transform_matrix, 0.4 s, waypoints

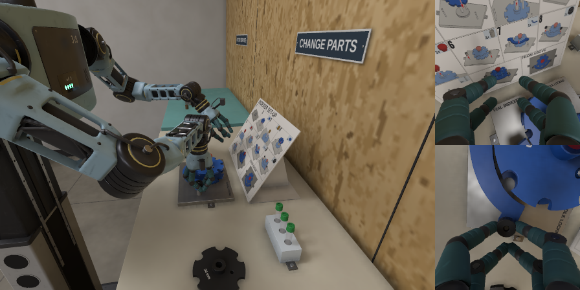R 403 57 917, 0 0 -100, 98 18 0, 19, tips 19 -19 130, 19 16 130, -19 6 130, -19 -3 130. L 523 252 1016, 59 -25 -77, -38 -92 0, 31, tips 19 24 131, 19 -23 131, -19 -24 131, -19 23 131. Base. Camera 384 -578 1378, 11 89 -44, 99 -13 -1
right matrix: -0.184 0.983 0.001 0.403 0.983 0.184 0.000 0.057 0.000 0.001 -1.000 0.917; gripper: 0.019; thumb: 0.019 -0.019 0.130; index: 0.019 0.016 0.130; middle: -0.019 0.006 0.130; ring: -0.019 -0.003 0.130
left matrix: 0.708 -0.383 0.594 0.523 -0.293 -0.924 -0.246 0.252 0.643 0.000 -0.766 1.016; gripper: 0.031; thumb: 0.019 0.024 0.131; index: 0.019 -0.023 0.131; middle: -0.019 -0.024 0.131; ring: -0.019 0.023 0.131
base: 0.000 0.000 0.000

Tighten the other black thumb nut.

right matrix: 0.355 0.935 -0.001 0.392 0.935 -0.355 -0.002 0.058 -0.002 -0.001 -1.000 0.917; gripper: 0.004; thumb: 0.019 0.005 0.118; index: 0.019 -0.020 0.107; middle: -0.019 -0.029 0.103; ring: -0.019 0.031 0.102
left matrix: 0.708 -0.383 0.594 0.523 -0.294 -0.924 -0.246 0.251 0.643 0.000 -0.766 1.016; gripper: 0.030; thumb: 0.019 0.023 0.131; index: 0.019 -0.023 0.132; middle: -0.019 -0.023 0.131
